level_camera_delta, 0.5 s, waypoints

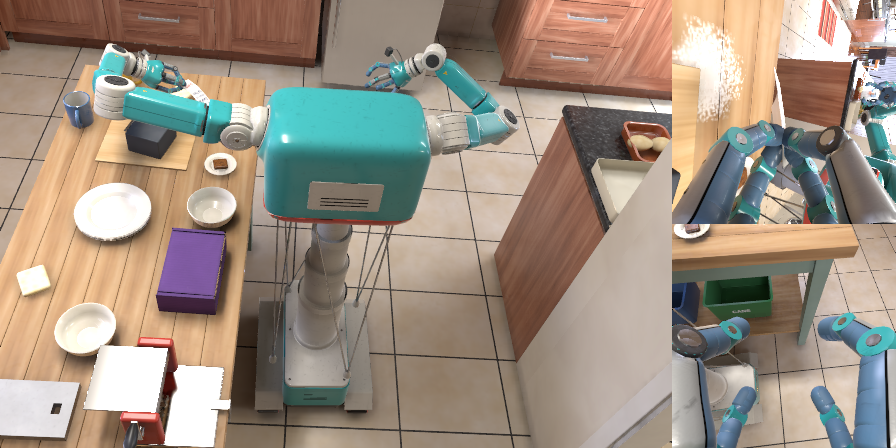R 253 1229 1628, -76 65 8, 53 54 66, 69, tips 0 -42 123, 41 0 123, 0 41 123, -42 0 123. L -347 1251 1584, 80 53 28, 15 -63 76, 0, tips 0 6 121, 7 0 123, 0 -7 122, -7 0 123. Base. Camera 2329, 8 76 64, 99 -11 0

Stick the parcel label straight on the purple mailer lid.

R500500500500500500501t500500500i500500500m500500500r500500500 L610485541512500524500t500491494i485501491m500514491r516500490 B500500500
